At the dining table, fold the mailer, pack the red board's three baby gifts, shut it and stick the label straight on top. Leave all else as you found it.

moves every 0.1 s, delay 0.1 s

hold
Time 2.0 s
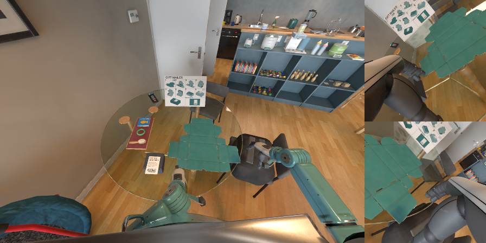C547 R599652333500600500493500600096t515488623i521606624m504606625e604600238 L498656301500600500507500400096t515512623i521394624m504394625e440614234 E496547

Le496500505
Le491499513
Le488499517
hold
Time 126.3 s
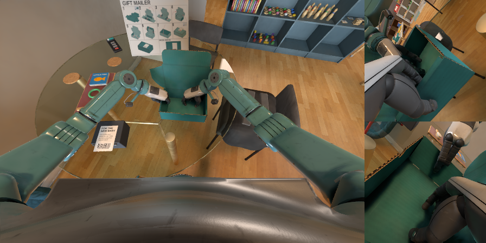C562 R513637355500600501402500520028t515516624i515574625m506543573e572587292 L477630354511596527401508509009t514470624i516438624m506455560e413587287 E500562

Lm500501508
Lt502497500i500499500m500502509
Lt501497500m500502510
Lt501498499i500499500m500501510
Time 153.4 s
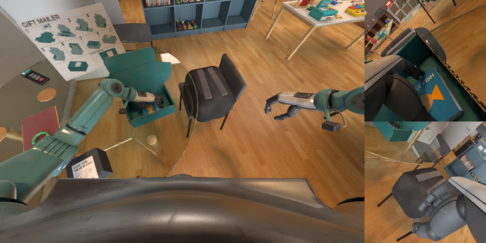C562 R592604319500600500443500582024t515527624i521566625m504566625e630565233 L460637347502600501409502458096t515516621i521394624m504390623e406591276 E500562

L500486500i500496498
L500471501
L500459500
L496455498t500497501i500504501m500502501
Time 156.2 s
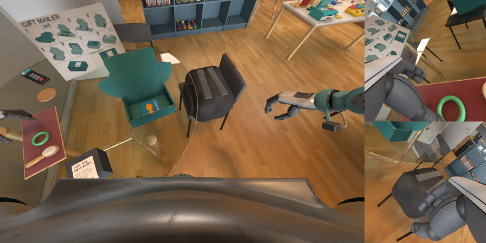C562 R592604319500600500443500582024t515527624i521566625m504566625e630565233 L334614307501600500465501406090t515506625i521400626m504401625e370562234 E500562

hold
hold
hold
L500521500
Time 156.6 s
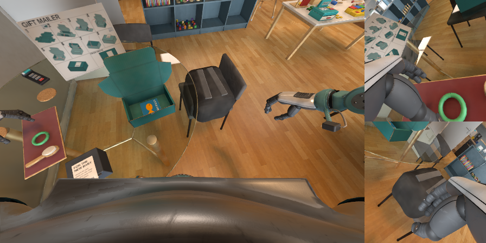C562 R592604319500600500443500582024t515527624i521566625m504566625e630565233 L333614308500600500465500406090t515506625i521400626m504401625e370562234 E500562

L500541499
L500545499
L500537500
L500527500
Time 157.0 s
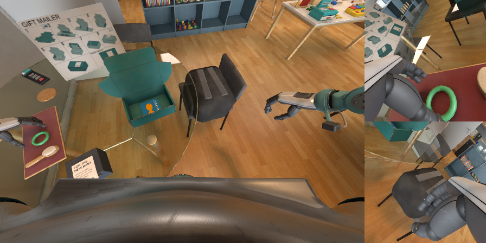C562 R592604319500600500443500582024t515527624i521566625m504566625e630565233 L334630307500600500465500406090t515506625i521400626m504401625e373569239 E500562

L500518500
L500509500
hold
hold
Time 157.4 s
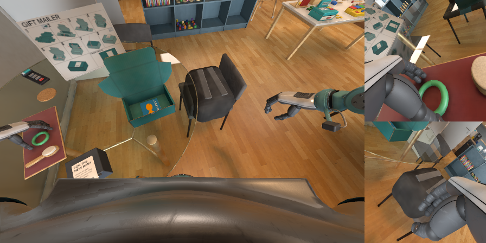C562 R592604319500600500443500582024t515527624i521566625m504566625e630565233 L333635307500600500465500406090t515506625i521400626m504401625e374571241 E500562

Lt500499500i500502500m500503500
Lt500493500i500508500m500508500
Lt500490500i500511500m500512500
Lt500490500i500510500m500512500
Lt500491500i500510500m500511500
Lt500491500i500504500m500505500
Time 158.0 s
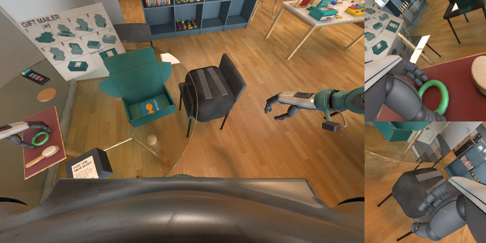C562 R592604319500600500443500582024t515527624i521566625m504566625e630565233 L333635307500600500465500406069t515496625i521412626m504413625e374571241 E500562

Lt500501500i500498500m500500499
Lt500494500i500502500m500502499
Lt500487500i500508500m500505499
Lt500482499i500511499m500507499
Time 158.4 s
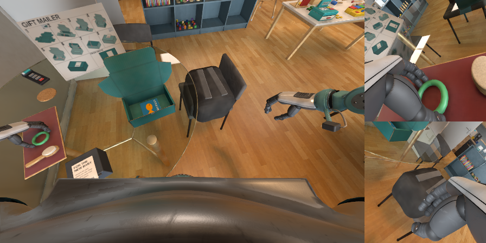C562 R592604319500600500443500582024t515527624i521566625m504566625e630565233 L333635307500600500465500406065t515495625i521414626m504414625e374571241 E500562

hold
Lt501482499i500511499m501509499
hold
hold
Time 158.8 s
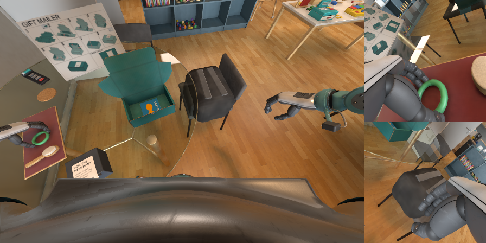C562 R592604319500600500443500582024t515527624i521566625m504566625e630565233 L333635307500600500465500406063t515494625i521415625m504415625e374571241 E500562

L500490500
L501479500
L505463501
L513455502
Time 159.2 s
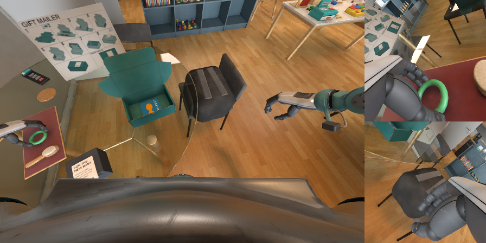C562 R592604319500600500443500582024t515527624i521566625m504566625e630565233 L334629307500600500465500406063t515494625i522415625m504415625e372567237 E500562

L530462506
L547478509499501499500e502498475
L555489511500502499500e504503480
L558494512e505505485
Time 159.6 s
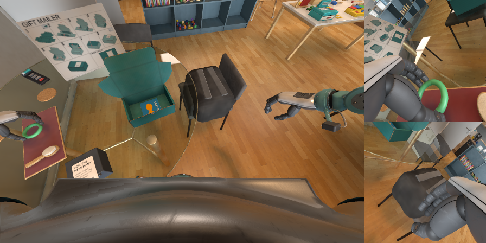C562 R592604319500600500443500582024t515527624i521566625m504566625e630565233 L348615310500600499464499407063t515494625i522415625m504415625e372565226 E500562

L558496512500502499500
L558497512500502499500
L558497512500502499500
L558497512501502499500
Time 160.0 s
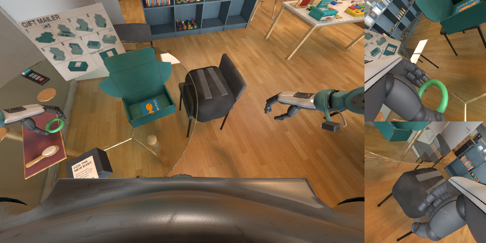C562 R592604319500600500443500582024t515527624i521566625m504566625e630565233 L373614315500600499462499407063t515494625i522415625m504415625e373567224 E500562

L558496513501502500500
L557496514500502500500
L556497517500502499500
L555498520
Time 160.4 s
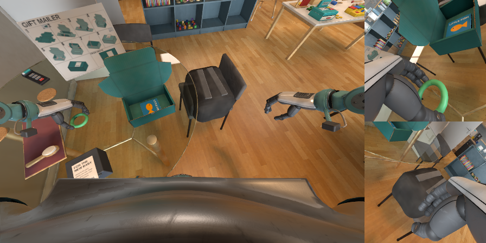C562 R592604319500600500443500582024t515527624i521566625m504566625e630565233 L397612321499600499460499409063t515494625i522415625m504415625e371565231 E500562

L551498523
L548499524e510519539
L549499526e521535540
L552499527501501499500e530539544
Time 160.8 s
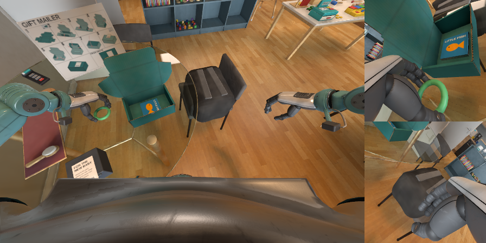C562 R592604319500600500443500582024t515527624i521566625m504566625e630565233 L416612328500600499459499409063t515494625i522415625m504415625e372568243 E500562

L553499528
L553499527
L553499527
L552499526500501500500
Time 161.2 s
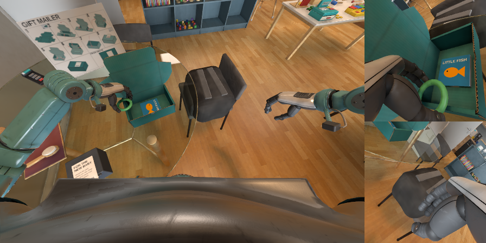C562 R592604319500600500443500582024t515527624i521566625m504566625e630565233 L441612341500600500458500409063t515494625i522415625m504415625e391584267 E500562

L544499522
L533499516
L518499509
hold
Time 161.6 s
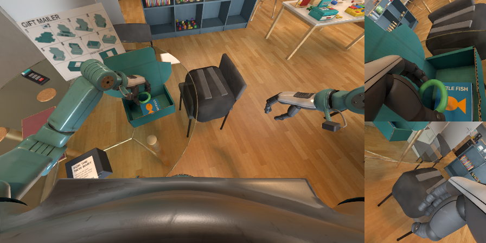C562 R592604319500600500443500582024t515527624i521566625m504566625e630565233 L458611349500600499457499410063t515494625i522415625m504415625e403587277 E500562

L500500501
hold
L500502500
L500518499
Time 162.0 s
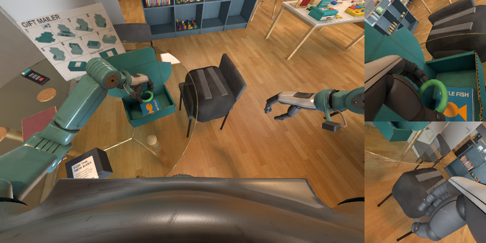C562 R592604319500600500443500582024t515527624i521566625m504566625e630565233 L459611350500600500458500409063t515494625i522415625m504415625e403588277 E500562

L500539500
L500546500
L500541500
L500529499501500500500
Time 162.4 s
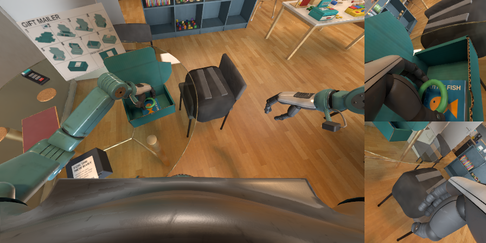C562 R592604319500600500443500582024t515527624i521566625m504566625e630565233 L459628350500600499458500409063t515494625i522415625m504415625e404592272 E500562

L500517499
L500508500
L500504500t501485499i499509499m500507499
Lt501494500i499504500m500503500
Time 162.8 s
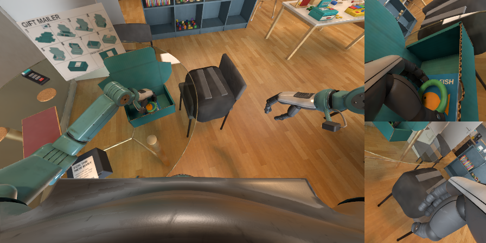C562 R592604319500600500443500582024t515527624i521566625m504566625e630565233 L459633350500600500457500409063t515494625i522416625m504416625e405593271 E500562

Lt500500501i500499500m500499500
Lt500501500
Lt500501500i500498500m500498500
Lt500501500i500497500m500497500
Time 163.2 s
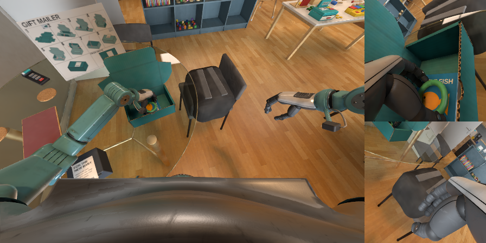C562 R592604319500600500443500582024t515527624i521566625m504566625e630565233 L459633350500600500458500409067t516496625i522414625m504414625e405593270 E500562

Lt500504500i500495500m500495500
Lt500507500i500491500m500491500
Lt500505500m500492500
hold
